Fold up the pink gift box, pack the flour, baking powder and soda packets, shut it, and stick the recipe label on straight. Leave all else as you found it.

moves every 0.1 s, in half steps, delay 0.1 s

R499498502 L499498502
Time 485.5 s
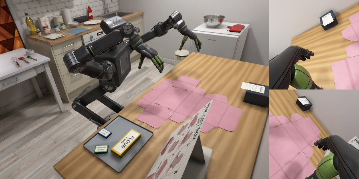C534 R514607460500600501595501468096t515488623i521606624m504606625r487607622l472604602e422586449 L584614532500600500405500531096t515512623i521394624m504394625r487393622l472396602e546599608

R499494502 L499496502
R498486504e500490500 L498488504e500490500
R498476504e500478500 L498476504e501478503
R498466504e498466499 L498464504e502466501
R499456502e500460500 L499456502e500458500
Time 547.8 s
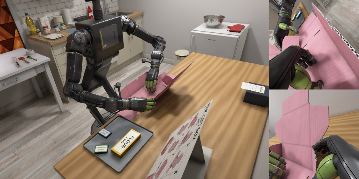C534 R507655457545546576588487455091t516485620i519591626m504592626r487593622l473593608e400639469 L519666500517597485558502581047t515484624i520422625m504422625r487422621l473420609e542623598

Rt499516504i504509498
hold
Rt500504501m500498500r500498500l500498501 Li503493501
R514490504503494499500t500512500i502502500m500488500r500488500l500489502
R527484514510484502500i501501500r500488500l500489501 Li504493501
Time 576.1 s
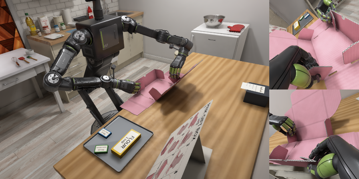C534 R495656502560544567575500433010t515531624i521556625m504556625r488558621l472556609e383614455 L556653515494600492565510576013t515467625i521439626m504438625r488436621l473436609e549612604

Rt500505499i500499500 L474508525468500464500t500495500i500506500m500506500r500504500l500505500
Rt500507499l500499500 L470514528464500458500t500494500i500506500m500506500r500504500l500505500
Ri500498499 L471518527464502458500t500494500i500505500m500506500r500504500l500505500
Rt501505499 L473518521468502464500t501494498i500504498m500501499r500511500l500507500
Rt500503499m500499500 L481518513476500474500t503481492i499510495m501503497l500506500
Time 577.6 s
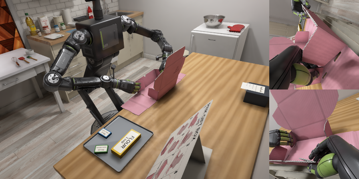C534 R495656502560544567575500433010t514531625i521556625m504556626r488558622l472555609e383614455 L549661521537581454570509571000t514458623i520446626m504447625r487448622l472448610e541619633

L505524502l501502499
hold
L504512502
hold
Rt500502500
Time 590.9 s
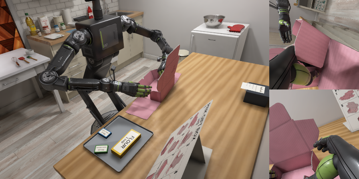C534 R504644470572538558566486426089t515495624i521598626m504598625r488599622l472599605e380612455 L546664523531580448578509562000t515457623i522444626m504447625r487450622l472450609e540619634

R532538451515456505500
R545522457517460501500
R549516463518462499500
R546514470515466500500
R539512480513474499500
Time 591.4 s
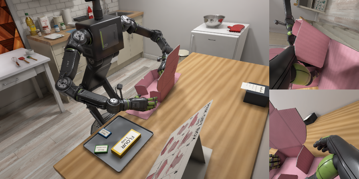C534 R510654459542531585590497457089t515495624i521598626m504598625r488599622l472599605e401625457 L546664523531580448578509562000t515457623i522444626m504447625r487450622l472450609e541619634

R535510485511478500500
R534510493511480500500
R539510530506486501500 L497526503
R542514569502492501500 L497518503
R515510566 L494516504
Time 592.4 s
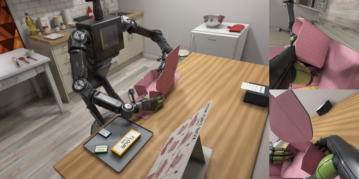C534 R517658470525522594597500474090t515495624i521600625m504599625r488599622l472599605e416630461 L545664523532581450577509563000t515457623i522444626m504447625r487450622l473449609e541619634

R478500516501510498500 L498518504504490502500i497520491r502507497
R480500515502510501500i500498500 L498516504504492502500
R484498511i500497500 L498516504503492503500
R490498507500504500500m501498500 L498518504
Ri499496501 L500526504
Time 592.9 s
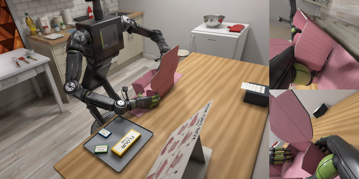C534 R512658473534521592594500465090t515495624i521600625m504600625r488599622l472599605e404632462 L545664523536580452572509569000t515458623i524446626m504447625r487448623l472447610e540619635

Rm501497500 L500534504
R499500502m500497500
Ri500495501 L500534504
Rm500496500
Ri500495501
R499498497i500495501
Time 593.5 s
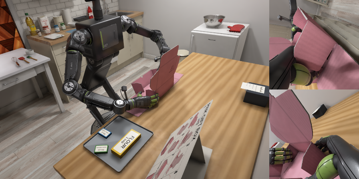C534 R511658474535521591593500464090t515495624i521600625m504599625r488599622l472599605e403632462 L545664523536580452571509569000t514458623i524446626m504447625r487448623l472447610e540619635

R479486469
R452474435i500494501
R424470438505506502500i500495501
R407474468510514507500i500501500m500501500e401484507
R396482502516520509500i500504499m500502500e373484525 L503534503509496508500
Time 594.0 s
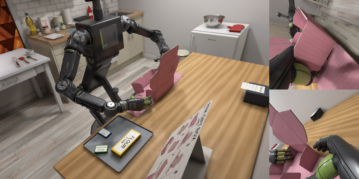C534 R499653463538519590592502461085t515495624i521594626m504596625r488599622l472599605e395629460 L545664523536580452571509569000t514458623i524446626m504447625r487448623l472447610e540619635

R392488527519524511500e364466532 L505536502513498515500
R406492535519524511500 L505536502513498515500
R423492532518520510500i500501500 L505536502513498515500
R431496529516518509500 L506536501515498515500
R437510529517520512500 L506536501515498515500
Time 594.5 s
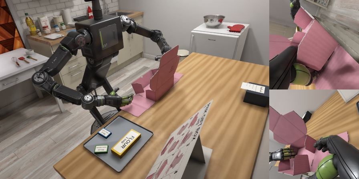C534 R473649470555510583581517444089t515495624i521598625m504598625r488599622l472599605e363618467 L545664523530585458570510570000t513458623i524446626m504447625r487448623l472447610e541619632

R441524531519524513500 L508536501513498515500
R441532531521526511500 L508536501512498516500
R434546532523528512500e435510589 L508538501516498518500
R434562526522530514500e442530608 L509538500518500519500
R459584504516520509500e480560590 L509538500518500519500
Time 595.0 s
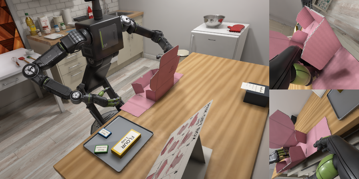C534 R455657477573504568562537431089t515495624i521599625m504598625r488599622l472599605e345612482 L545665522521591465569512571000t514458623i524447626m504447624r487448623l472447610e542619628

R492592483e520580555 L509538500516498518500
R523556473e531564518
R537516470e527534494
R539496471e522520484
R535492474e519516487
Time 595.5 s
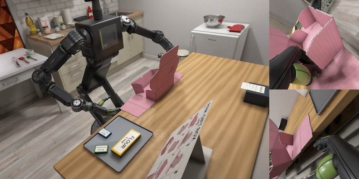C534 R457671473577502564557542429089t515495624i521599625m504598625r488599622l472599605e347627494 L545665522514594470568513572000t514458623i524447626m504447624r487448623l472447610e544619624

R522496484e511508494
Re503500499
R504500500
hold
hold
hold
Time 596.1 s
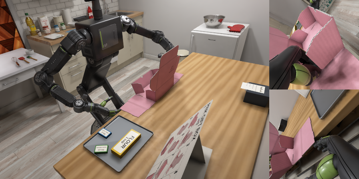C534 R460670470577503564557542429089t515495624i521599625m504598625r488599622l472599605e350629492 L545665522514594470568513572000t514458623i524447626m504447624r487448623l472447610e544619624

R506500501
R508500501
hold
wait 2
R501470498494496499500
R501438498487492499500
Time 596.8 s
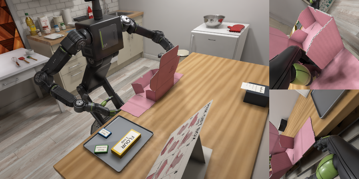C534 R460670470577503564557542429089t515495624i521599625m504598625r488599622l472599605e351629492 L545665522514594470568513572000t514458623i524447626m504447624r487448623l472447610e544619624

R507424503482488496500
R518424508477484492500
R525430518471484487500
R530438526464488482500
R531456529461492479500
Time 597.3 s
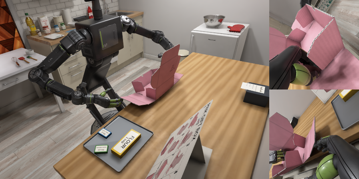C534 R462652472570512571567524430089t515495624i521599625m504598625r488599622l472599605e348622487 L545665522514594470568513572000t514459624i524447626m504447624r487449623l473449609e544619625

R532472527462496477500e511540529
R534484528462498477500
R535490529460500476500
R536494527460500476500
R536498527462500477500
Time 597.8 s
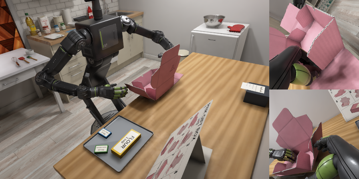C534 R470645480571523567570483431089t515495624i521599625m504598625r488599622l472599605e352633495 L545665522514594470568513572000t514459624i524447626m504447624r487449623l472449609e544619625

R538502523462500477500i501499500
R537506521462500477500
R537508521462500477500i501499500
R537510521461502479500i501500501
R537510521465510480500e543532552
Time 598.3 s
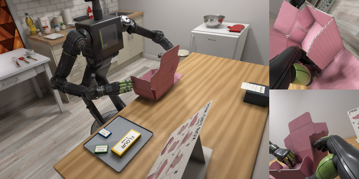C534 R479645486577528557562445444088t515495624i521598625m504598625r488599622l472599605e364648509 L545665522514594470568513572000t514459624i524447626m504447624r487449623l472448609e544619624

R532510523470518484500e535526565
R524508526479530489500e525516592
R520506524488536493500e516506597
R526504505495524498500i499499500e510502542
R534502482e515508485
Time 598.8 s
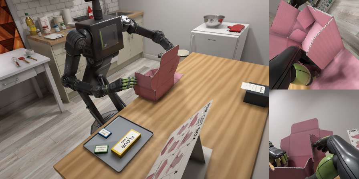C534 R486647492590529532542425450089t515495624i522599626m504598625r488599622l472599605e373654529 L545665522514594470568513572000t514459624i524447626m504447624r487449623l472448609e544619624

R537502470e522512464
R536502472i500500499e523512467
R525500483e513506480
Re504502495
R505502498500502500500t498502501i500501500
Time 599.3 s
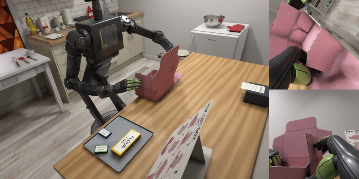C534 R494647487591529529540424449089t516494624i521598625m504598625r488599622l472599605e379657523 L545665522514594470568513572000t514459623i524447626m504447624r487449623l472448609e544619624

hold
hold
Rt498503500
hold
R507500499
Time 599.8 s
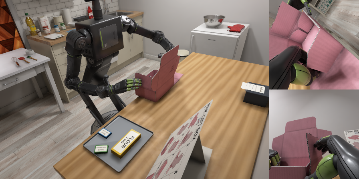C534 R494647487591529528540424448089t516494625i521599625m504598625r488599622l472599605e379657524 L545665522514594470568513572000t514459623i524447626m504447624r487449623l472448609e544619624

R513500499500498500500
R521500503499492502500
R525498509490478507500i501500500
R527494512484470512500e492486398
R526494516478476521500t499502501
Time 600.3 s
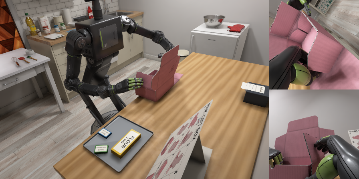C534 R496647489589531534545424454088t515495624i521599625m504598625r488599622l472599605e380657518 L545665522514594470568513572000t514459623i524447626m504447624r487449623l472448609e544619624

R527496518473484527500i501499501
R524498519472488529500
R519498513475490528500e495432371
R517500512478488530500i500498500e516460424
R521502511479488532500t500502500i500499500r500496500l500498501e538496469
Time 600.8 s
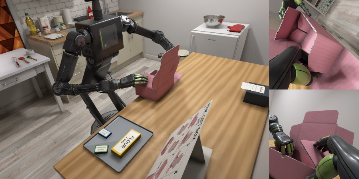C534 R500647493573558537567429479089t515495625i521599626m504599625r488599622l472599605e376644484 L545665522514594470568513572000t514459624i524447626m504447624r487449623l472448609e544619624

R522506510479492539500t500505501i500498501m500498501r500495500l500496502e552512486
R521508507478494541500t501509502i500497501m500496501e563512486
R521510507478498541500e567508481
R519512506474500539500m500497500e570504480
R515514506471502535500t500507501i500498500
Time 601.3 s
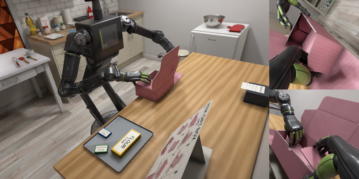C534 R503649495546585527588453496082t516499626i521596627m504597625r488594622l472595607e390645477 L545665522514594470568513572000t514459623i524447626m504447624r487449623l472448609e544619624

R515518506468502534500
R513516506474502525500m500499500r500499500
Rt498504500i500501500
R505508498t498502500
Rt498501500i500502500m500500501
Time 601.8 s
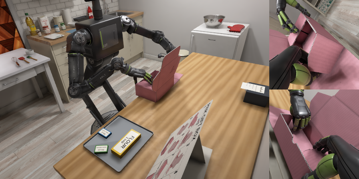C534 R505652496525597505597475502079t517501626i521594627m504595625r488594622l472595607e404645475 L545665522514594470568513572000t514458623i524446626m504447624r487449623l472448609e544619624

Rt498499499i500502499
R504512500498498504500t498498499i500503499m500501500
R502520505498496505500
R498528505497490507500i500501500m500499500r500498500l500499500
R495536502497484507500t499500500m500499500
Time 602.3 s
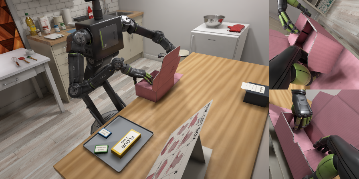C534 R504653497524597504597476504085t516498625i521598626m504597625r488596621l472595607e404645475 L545665522514594470568513572000t514458623i524446626m504447624r487449623l472448609e544619624

R487536499497480507500t499500500
R476530496496478509500
R470524489495476511500t499499500r500498501
R476518481497474512500t499497499i500501499m500503500r500503501l500506498
R493514475500472511500
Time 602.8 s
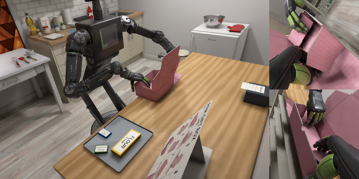C534 R498660495517599503596483524085t515497625i521597626m504596625r488598621l472594607e399641471 L545665522513594470568513572000t514458623i524446626m504447624r487449623l472448609e544619624

R513510475500472509500
R521508481499478506500i500501500r499498501
hold
Rr498497501
Rr498496500
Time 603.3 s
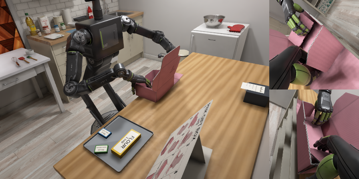C534 R500661492512599504590488541089t515495624i521599625m504599625r488601622l472599605e403636465 L545665522513594470568513572000t514458623i524446626m504447624r487449623l472448609e544619624

hold
R510506493498494499500t500507500i500494500r499500500l500498501
R521506487495484498500
R529504484489478495500t500507500i500495500l500497501
R530500487486474492500t500506500i500495500l500497501
R526500492484474491500t500507500i500499500l500498501
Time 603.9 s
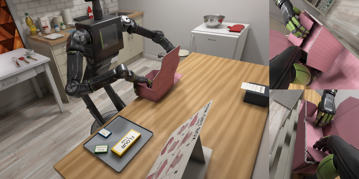C534 R504661489514599500584488553079t515502624i521593625m504599625r487602621l472596606e406635464 L545665522513594470568513572000t514458623i524446626m504447624r487449623l472448609e544619624

R524500491482474490500t500507500l500493503
R520500489480474487500t500506500i500502500l500488503
R516502489479474484500t500505500l500497501
R513502490479474484500t500505500l500495500
R512500488480476485500t500506500i499495500m500498500r500499500l500505499
